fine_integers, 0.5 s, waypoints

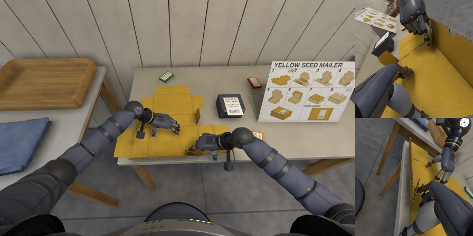R 387 -111 29, 0 0 -100, 36 93 0, 72, tips 15 -12 123, 14 106 123, 6 43 74, -10 40 66, -22 39 59. L 498 58 15, 2 -3 -100, -13 99 -3, 96, tips 15 11 123, 21 -106 124, 4 -106 125, -13 -107 122, -28 -104 102. Base. Head 0 55. Camera 119 0 686, 58 0 -82, 0 -100 0
38742,-11116,2928,-5789,-30863,-58,7188,1509,-1214,12296,1400,10601,12334,602,4346,7391,-969,4010,6613,-2159,3908,5938,49819,5809,1509,-2069,31159,-427,9600,1537,1119,12254,2111,-10566,12423,407,-10637,12527,-1256,-10689,12155,-2815,-10440,10220,0,0,0,16,9584

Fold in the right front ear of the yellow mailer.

42291,-17141,4191,-4537,-31036,-5,7151,1497,-1226,12291,1564,10423,12333,603,4382,7410,-975,4021,6651,-2140,3911,5983,49461,6230,44,-1961,31357,31,8705,1365,630,12343,2111,-10566,12423,599,-9531,12725,-1256,-10690,12154,-2815,-10440,10220,-4,-2,0,18,9584
